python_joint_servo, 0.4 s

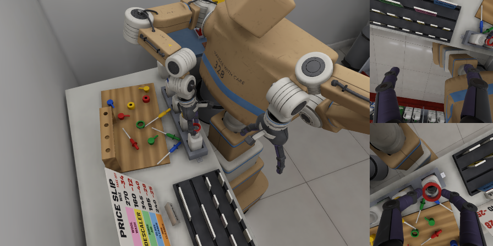R joints 105 0 -95 109 -69 17 158, 250 1 1025, -15 16 -98, 71 71 1, 34, tips 0 -25 146, 0 26 146. L joints 161 44 -110 138 -74 56 -87, 220 270 1206, 0 0 -100, 0 -100 0, 126, tips 0 75 146, 0 -74 147. Torso joints 563. Base. Camera 608 443 1876, -32 -46 -83, -82 57 0
right.servo_j([1.840, -0.002, -1.653, 1.904, -1.199, 0.294, 2.750])
right.gripper.move(0.034)
right.move_thumb(0.000, -0.025, 0.146)
right.move_index(0.000, 0.026, 0.146)
left.servo_j([2.818, 0.774, -1.914, 2.404, -1.284, 0.984, -1.519])
left.gripper.move(0.126)
left.move_thumb(0.000, 0.075, 0.146)
left.move_index(0.000, -0.074, 0.147)
torso.move(0.563)
base.move(0.000, 0.000, 0.000)

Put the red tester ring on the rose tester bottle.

right.servo_j([1.793, -0.012, -1.691, 1.894, -1.183, 0.243, 2.733])
right.gripper.move(0.019)
right.move_thumb(0.000, -0.017, 0.144)
right.move_index(0.000, 0.016, 0.143)
